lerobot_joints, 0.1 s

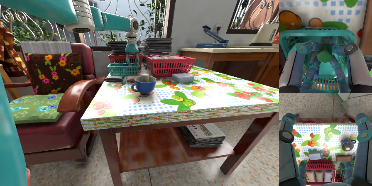R joints 135 34 -77 82 124 -98 -11, 419 5 328, 0 0 -100, 0 100 0, 126, tips 0 -73 123, 72 0 123, 0 72 123, -72 0 123. L joints 82 59 -57 44 83 -92 92, 631 481 68, 1 0 -100, -1 -100 0, 22, tips 0 18 123, 19 0 123, 0 -18 123, -17 0 123. Torso joints 183. Camera 154 56 178, 71 55 -45, 61 -79 0
{"right_j1.pos": 134.9, "right_j2.pos": 34.4, "right_j3.pos": -77.4, "right_j4.pos": 81.7, "right_j5.pos": 124.1, "right_j6.pos": -97.8, "right_j7.pos": -10.5, "right_grip.pos": 100, "right_thumb_x.pos": 0.0, "right_thumb_y.pos": -72.5, "right_thumb_z.pos": 123.2, "right_index_x.pos": 72.4, "right_index_y.pos": 0.0, "right_index_z.pos": 123.3, "right_middle_x.pos": 0.0, "right_middle_y.pos": 72.4, "right_middle_z.pos": 123.3, "right_ring_x.pos": -72.4, "right_ring_y.pos": 0.0, "right_ring_z.pos": 123.3, "left_j1.pos": 82.2, "left_j2.pos": 58.8, "left_j3.pos": -57.0, "left_j4.pos": 44.5, "left_j5.pos": 82.5, "left_j6.pos": -91.8, "left_j7.pos": 91.6, "left_grip.pos": 18, "left_thumb_x.pos": 0.0, "left_thumb_y.pos": 17.6, "left_thumb_z.pos": 122.9, "left_index_x.pos": 19.3, "left_index_y.pos": 0.0, "left_index_z.pos": 122.9, "left_middle_x.pos": 0.0, "left_middle_y.pos": -18.0, "left_middle_z.pos": 123.1, "left_ring_x.pos": -16.5, "left_ring_y.pos": 0.0, "left_ring_z.pos": 122.5, "t1.pos": 182.7}

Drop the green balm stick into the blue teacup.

{"right_j1.pos": 134.9, "right_j2.pos": 34.3, "right_j3.pos": -77.4, "right_j4.pos": 81.7, "right_j5.pos": 124.1, "right_j6.pos": -97.8, "right_j7.pos": -10.5, "right_grip.pos": 100, "right_thumb_x.pos": 0.0, "right_thumb_y.pos": -72.5, "right_thumb_z.pos": 123.2, "right_index_x.pos": 72.3, "right_index_y.pos": 0.0, "right_index_z.pos": 123.3, "right_middle_x.pos": 0.0, "right_middle_y.pos": 72.3, "right_middle_z.pos": 123.3, "right_ring_x.pos": -72.3, "right_ring_y.pos": 0.0, "right_ring_z.pos": 123.3, "left_j1.pos": 82.2, "left_j2.pos": 58.8, "left_j3.pos": -57.0, "left_j4.pos": 44.5, "left_j5.pos": 82.5, "left_j6.pos": -91.8, "left_j7.pos": 91.6, "left_grip.pos": 6, "left_thumb_x.pos": 0.0, "left_thumb_y.pos": 8.8, "left_thumb_z.pos": 119.0, "left_index_x.pos": 7.1, "left_index_y.pos": 0.0, "left_index_z.pos": 117.4, "left_middle_x.pos": 0.0, "left_middle_y.pos": -5.3, "left_middle_z.pos": 117.4, "left_ring_x.pos": -6.4, "left_ring_y.pos": 0.0, "left_ring_z.pos": 117.5, "t1.pos": 182.7}
